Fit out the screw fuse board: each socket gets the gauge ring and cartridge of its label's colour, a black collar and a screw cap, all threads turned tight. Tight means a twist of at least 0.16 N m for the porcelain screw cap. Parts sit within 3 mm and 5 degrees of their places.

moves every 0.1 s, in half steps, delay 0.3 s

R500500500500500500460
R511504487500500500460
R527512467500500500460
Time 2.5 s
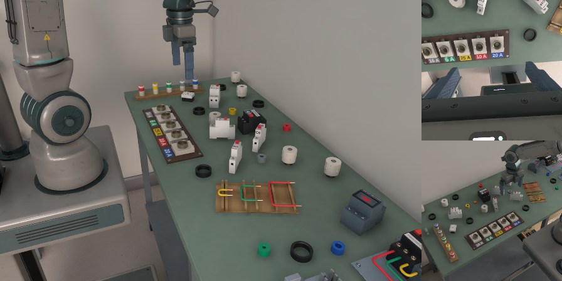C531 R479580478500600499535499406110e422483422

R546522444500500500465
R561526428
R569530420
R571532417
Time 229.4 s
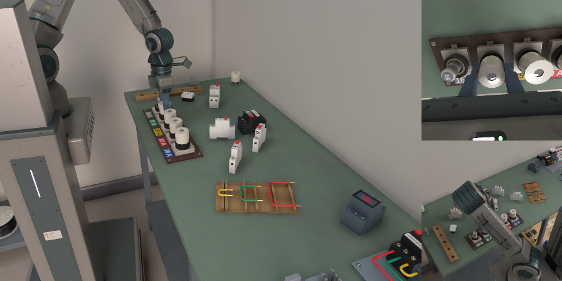C531 R458629520500600500526500403038e403506546

R504504499502616500500
R504504499502616500500
R504504499502616500500e496544542
R504504499500616500500
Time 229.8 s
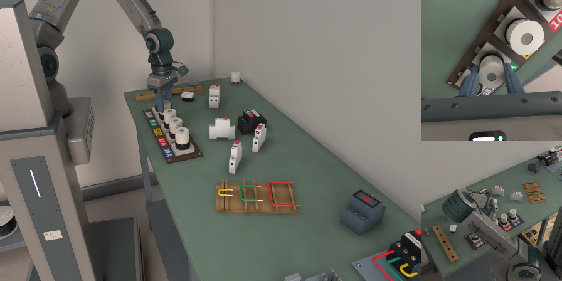C531 R458629520500600499447499415038e401513556

R504504499500616500500
R502504500500614500500
R502504500500596500500e498536527
R502504500500572500500
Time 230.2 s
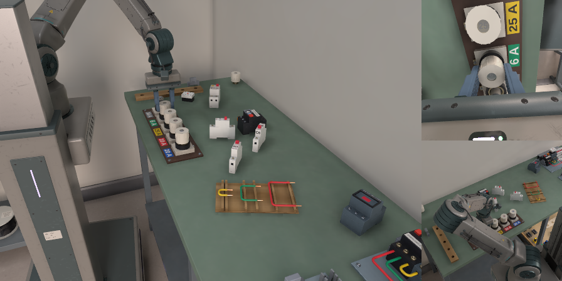C531 R458629520500600500402500480038e399521564

R502504500500540500500
hold
R502504500500506500500
hold
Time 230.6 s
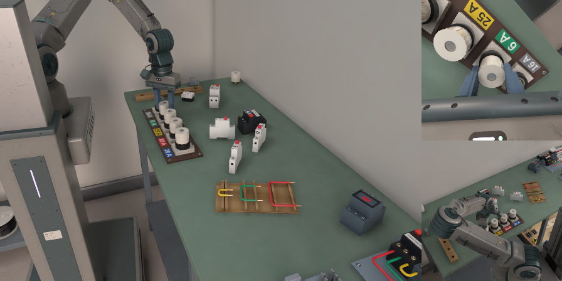C531 R458629520500600500410500544038e398527569

hold
R500500500500500500500
hold
hold
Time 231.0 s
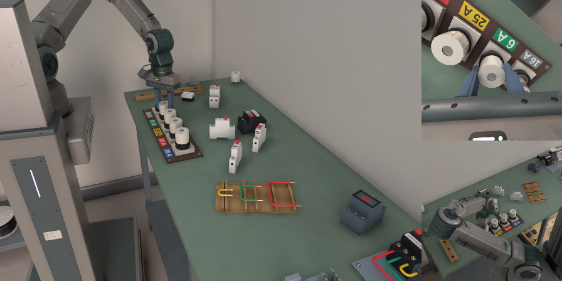C531 R458629520500600499413500549038e398528569

hold
R500500500500500500514
hold
hold
hold
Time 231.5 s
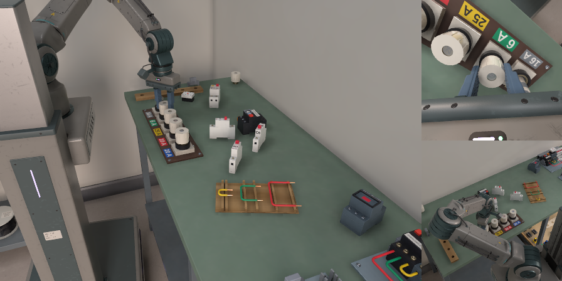C531 R458629520500600499413500549038e398528569

R500498500
R502478501
R508454508500496500504
R523442529498478500500
R540446554495456503500
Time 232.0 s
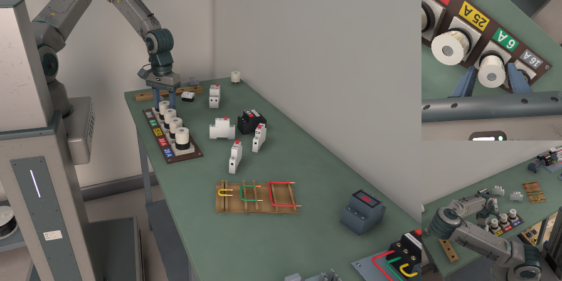C531 R458629520500600499413500549052e398528569

R555466575493440504500e490506509
R563486584492434502500
R566498587492430500500
R566500587491430498500
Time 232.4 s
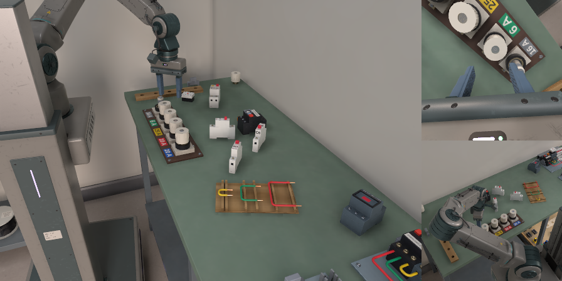C531 R464618528499600497405500530056e394524568

R566500587491430498500
R566500589491430496500e521528509
R568500589493430496500e523528509
R568498589492430494500e526526506
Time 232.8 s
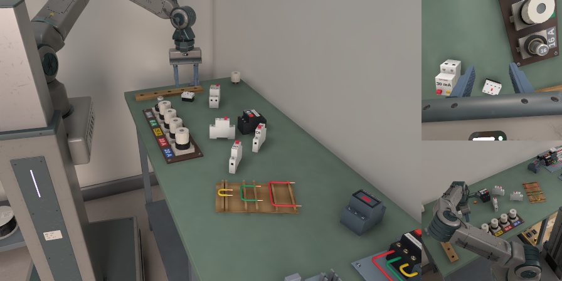C531 R477617545502600490402500481056e395527570

R568498589494432493500e529524501
R568500589494432491500e533526500
R569500591496430491500e536528498
R569498593498430490500
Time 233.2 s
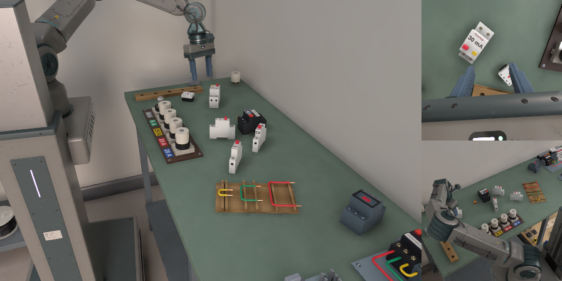C531 R492617564510599487423499436056e400533572

R569498591498430490500
R569498591498430490500
R569498593500430490500
R569500593502430489500
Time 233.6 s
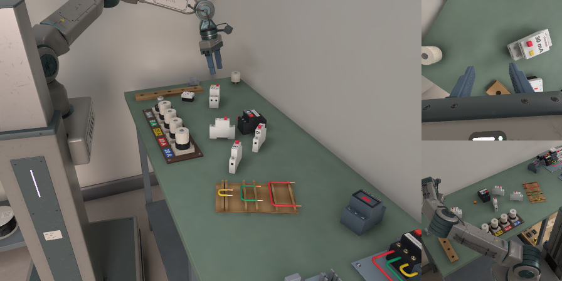C531 R506617583521597491463500407056e408539572

R564514588504434489500
R558532581504442491500
R540544554503462493500
R521546526503482497500
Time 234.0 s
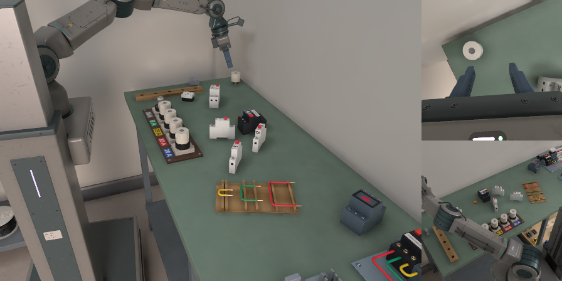C531 R520617602529596503512499401056e420547568

R504530507
R500512502502498500500
R500502500
hold
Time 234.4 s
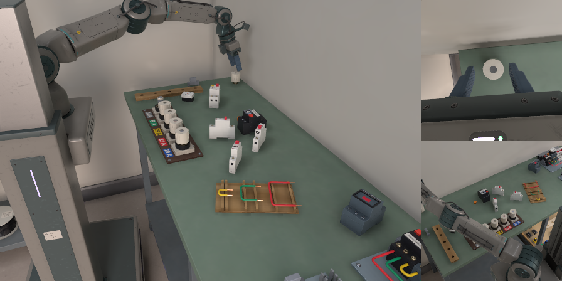C531 R527625611530595511535500406056e431559563

R500502498
R501522498
R503544497
R503552497
R501542498
